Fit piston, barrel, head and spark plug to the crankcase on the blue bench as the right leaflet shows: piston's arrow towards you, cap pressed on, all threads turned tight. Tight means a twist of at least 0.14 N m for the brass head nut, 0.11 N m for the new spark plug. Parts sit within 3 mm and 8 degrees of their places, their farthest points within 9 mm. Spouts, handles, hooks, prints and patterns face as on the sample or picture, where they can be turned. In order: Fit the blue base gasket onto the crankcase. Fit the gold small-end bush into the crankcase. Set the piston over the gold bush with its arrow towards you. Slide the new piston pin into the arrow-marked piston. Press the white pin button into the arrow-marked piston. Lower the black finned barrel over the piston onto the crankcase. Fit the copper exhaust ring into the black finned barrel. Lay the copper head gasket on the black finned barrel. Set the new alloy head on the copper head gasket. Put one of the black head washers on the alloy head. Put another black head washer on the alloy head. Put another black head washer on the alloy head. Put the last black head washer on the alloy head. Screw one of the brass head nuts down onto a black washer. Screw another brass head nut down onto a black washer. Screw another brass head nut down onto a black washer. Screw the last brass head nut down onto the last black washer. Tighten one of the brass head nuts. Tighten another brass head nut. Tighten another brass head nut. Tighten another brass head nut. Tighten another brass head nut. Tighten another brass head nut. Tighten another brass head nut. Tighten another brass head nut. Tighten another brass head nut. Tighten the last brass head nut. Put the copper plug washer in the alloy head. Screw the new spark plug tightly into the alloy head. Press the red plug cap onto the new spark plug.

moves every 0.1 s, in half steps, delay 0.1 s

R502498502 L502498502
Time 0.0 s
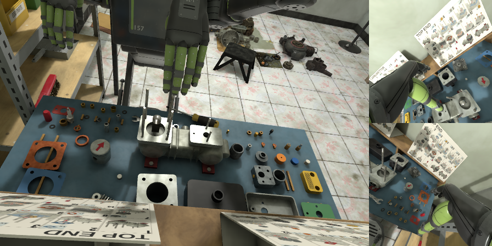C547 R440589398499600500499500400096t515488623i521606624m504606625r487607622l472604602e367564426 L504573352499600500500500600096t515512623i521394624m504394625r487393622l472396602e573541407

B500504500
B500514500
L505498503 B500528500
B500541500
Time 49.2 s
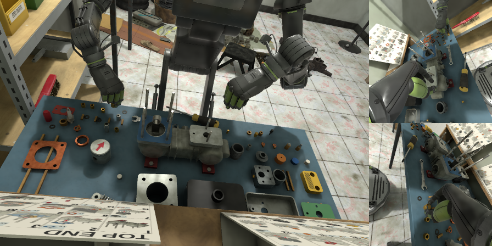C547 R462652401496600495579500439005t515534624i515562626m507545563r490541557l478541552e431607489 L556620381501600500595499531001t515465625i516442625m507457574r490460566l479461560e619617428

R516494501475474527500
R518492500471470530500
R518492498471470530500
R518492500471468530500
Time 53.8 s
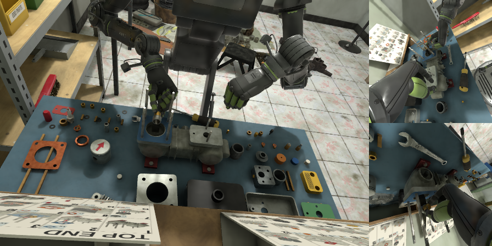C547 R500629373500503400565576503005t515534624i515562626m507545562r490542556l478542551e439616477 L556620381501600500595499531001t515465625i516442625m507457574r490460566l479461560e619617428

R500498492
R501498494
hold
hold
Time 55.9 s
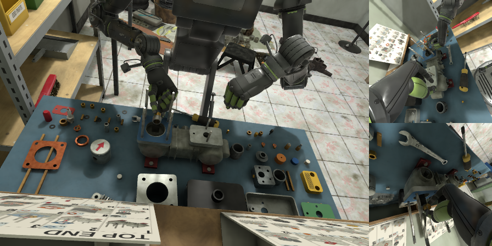C547 R500629373500503400565576503005t515534624i515562626m507545562r490542556l478542551e439617476 L556620381501600500595499531001t515465625i516442625m507457574r490460566l479461560e619617428

R500500498
hold
Rt502512496r500501500
R502498498
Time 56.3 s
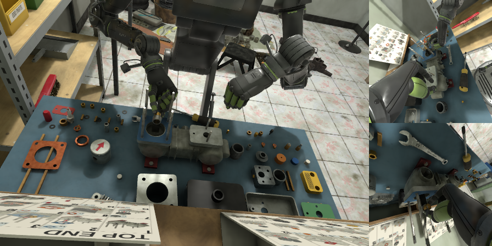C547 R500629372500503400565576503005t515534624i515562626m507545562r490542556l478542551e439617476 L556620381501600500595499531001t515465625i516442625m507457574r490460566l479461560e619617428

hold
hold
R501498504
R500498508
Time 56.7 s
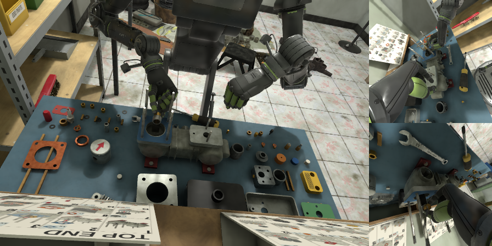C547 R500629372500503400565576503005t515534624i515561626m507545562r490543556l478542551e439617476 L556620381501600500595499531001t515465625i516442625m507457574r490460566l479461560e619617428

R500498508
R501498506
hold
hold
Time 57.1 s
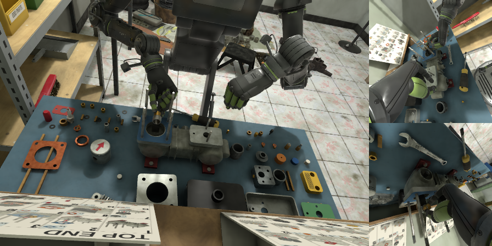C547 R500629373500503400565576503005t515534624i515561626m507545562r490543556l478542551e439617477 L556620381501600500595499531001t515465625i516442625m507457574r490460566l479461560e619617428

hold
R502498500
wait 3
R500498500
R500498498502498500500
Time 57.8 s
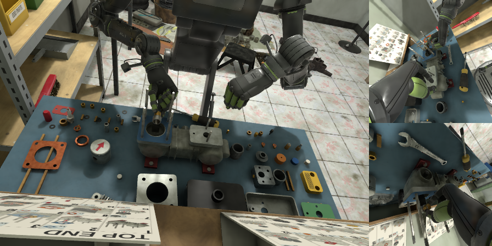C547 R500629373500503400565576503005t515534624i515561626m507545562r490543556l478542551e439617477 L556620381501600500595499531001t515465625i516442625m507457574r490460566l479461560e619617428

R500498498
R500498498
hold
hold
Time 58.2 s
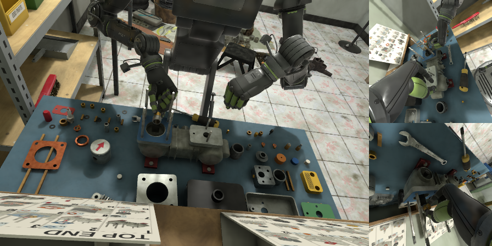C547 R500629373501504400565576504005t515534624i515561626m507545562r490543556l478542551e438616475 L556620381501600500595499531001t515465625i516442625m507457574r490460566l479461560e619617428

hold
R500498500
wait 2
R500500500
hold
R500500498
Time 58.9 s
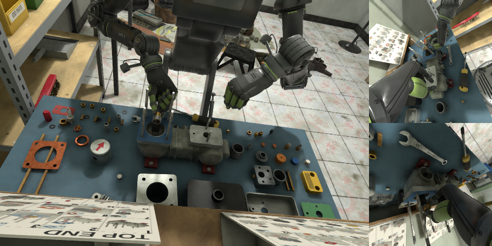C547 R500629372501504400565576504005t515534624i515561626m507545562r490543556l478542551e438616475 L556620381501600500595499531001t515465625i516442625m507457574r490460566l479461560e619617428

R501498496
hold
hold
R501498504
R500498508
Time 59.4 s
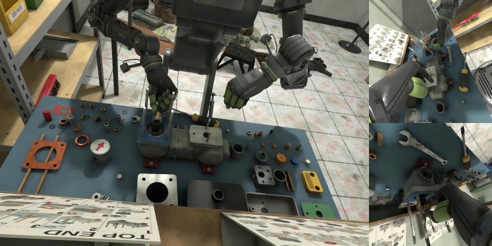C547 R500629372501504400565576504005t515533624i515561626m507545562r490543556l478542551e438616475 L556620381501600500595499531001t515465625i516442625m507457574r490460566l479461560e619617428

R500498508
hold
hold
hold
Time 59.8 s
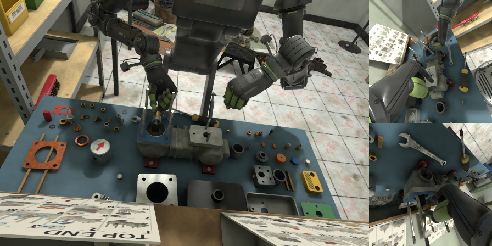C547 R500629373501504400565576504005t515533624i515561626m507545562r490543556l478542551e438616476 L556620381501600500595499531001t515465625i516442625m507457574r490460566l479461560e619617428

R502498500
R504498497
hold
hold
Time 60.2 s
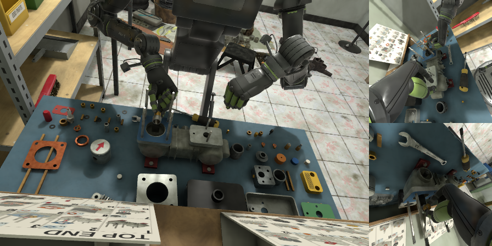C547 R500629373501504400565576504005t515533624i515561626m507545562r490543556l478542551e438616476 L556620381501600500595499531001t515465625i516442625m507457574r490460566l479461560e619617428

hold
R500498500
R498496498
hold
R500498498
R502498498
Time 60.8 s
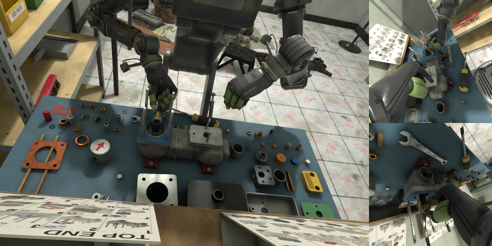C547 R500628373501504400565576504005t515533624i515561626m507545562r490543556l478542551e438616475 L556620381501600500595499531001t515465625i516442625m507457574r490460566l479461560e619617428

R501498496
hold
hold
R500498500
